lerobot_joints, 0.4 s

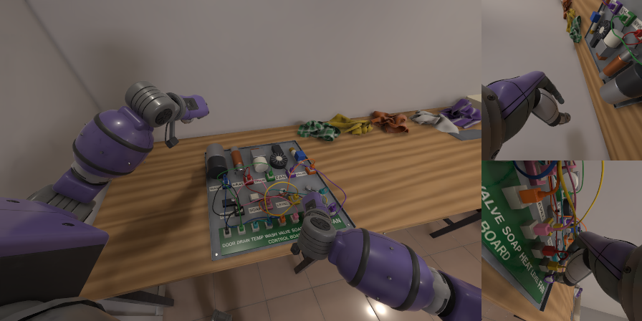R joints 53 39 -85 114 -15 -87 35, 442 -163 900, 39 -65 -65, 86 50 2, 10, tips 15 30 124, 15 65 125, 7 44 74, -10 40 66. L joints 36 48 -11 123 28 -75 -23, 518 325 1122, 49 54 -68, -78 63 -7, 13, tips 15 -27 125, 15 -67 125, 7 -43 74, -10 -40 66. Torso joints 517. Base. Head 18 46. Camera 106 25 1415, 66 21 -72, 31 -95 0
{"right_j1.pos": 53.4, "right_j2.pos": 39.1, "right_j3.pos": -84.7, "right_j4.pos": 114.4, "right_j5.pos": -15.0, "right_j6.pos": -87.3, "right_j7.pos": 35.3, "right_grip.pos": 11, "right_thumb_x.pos": 14.7, "right_thumb_y.pos": 29.6, "right_thumb_z.pos": 124.5, "right_index_x.pos": 15.2, "right_index_y.pos": 65.5, "right_index_z.pos": 125.1, "right_middle_x.pos": 6.5, "right_middle_y.pos": 44.0, "right_middle_z.pos": 74.2, "right_ring_x.pos": -10.2, "right_ring_y.pos": 39.9, "right_ring_z.pos": 66.0, "left_j1.pos": 36.3, "left_j2.pos": 48.5, "left_j3.pos": -10.5, "left_j4.pos": 122.7, "left_j5.pos": 27.8, "left_j6.pos": -74.7, "left_j7.pos": -23.0, "left_grip.pos": 13, "left_thumb_x.pos": 15.0, "left_thumb_y.pos": -27.0, "left_thumb_z.pos": 124.7, "left_index_x.pos": 15.2, "left_index_y.pos": -66.5, "left_index_z.pos": 125.3, "left_middle_x.pos": 6.5, "left_middle_y.pos": -43.0, "left_middle_z.pos": 73.8, "left_ring_x.pos": -9.7, "left_ring_y.pos": -40.5, "left_ring_z.pos": 66.2, "t1.pos": 517.4, "forward.pos": 0.0, "left.pos": 0.0, "turn_left.pos": 0.0, "pan.pos": 17.8, "tilt.pos": 45.8}

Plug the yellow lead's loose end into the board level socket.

{"right_j1.pos": 53.1, "right_j2.pos": 38.8, "right_j3.pos": -84.7, "right_j4.pos": 113.7, "right_j5.pos": -15.4, "right_j6.pos": -86.9, "right_j7.pos": 35.5, "right_grip.pos": 10, "right_thumb_x.pos": 14.7, "right_thumb_y.pos": 29.7, "right_thumb_z.pos": 124.8, "right_index_x.pos": 14.4, "right_index_y.pos": 64.1, "right_index_z.pos": 125.0, "right_middle_x.pos": 6.5, "right_middle_y.pos": 43.9, "right_middle_z.pos": 74.2, "right_ring_x.pos": -10.2, "right_ring_y.pos": 39.9, "right_ring_z.pos": 66.1, "left_j1.pos": 36.2, "left_j2.pos": 48.4, "left_j3.pos": -10.6, "left_j4.pos": 122.6, "left_j5.pos": 27.7, "left_j6.pos": -74.7, "left_j7.pos": -23.0, "left_grip.pos": 14, "left_thumb_x.pos": 14.9, "left_thumb_y.pos": -26.7, "left_thumb_z.pos": 124.7, "left_index_x.pos": 15.1, "left_index_y.pos": -66.7, "left_index_z.pos": 125.5, "left_middle_x.pos": 6.5, "left_middle_y.pos": -43.0, "left_middle_z.pos": 73.8, "left_ring_x.pos": -9.7, "left_ring_y.pos": -40.1, "left_ring_z.pos": 65.7, "t1.pos": 517.5, "forward.pos": 0.0, "left.pos": 0.0, "turn_left.pos": 0.0, "pan.pos": 17.6, "tilt.pos": 45.8}
